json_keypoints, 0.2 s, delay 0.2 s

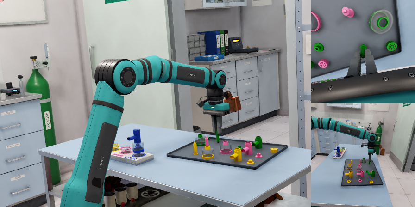R 861 -54 63, 0 0 -100, 8 100 0, 12. Camera -708 -1081 530, 74 65 -17, 64 -76 -8
{"arm": {"points": [861.0, -53.5, 183.1, 859.3, -69.5, 63.1, 861.9, -37.9, 63.1]}}

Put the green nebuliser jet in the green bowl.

{"arm": {"points": [837.7, 2.5, 234.2, 836.3, -11.9, 114.2, 838.6, 16.5, 114.1]}}
